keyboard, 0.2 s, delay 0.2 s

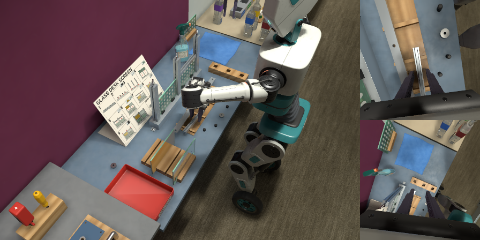R 267 990 1587, 0 100 0, 97 0 -25, 39. L 77 1347 1138, 0 100 0, 82 0 -57, 40. Base. Camera 2108, -1 77 64, 100 1 0

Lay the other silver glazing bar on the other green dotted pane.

-
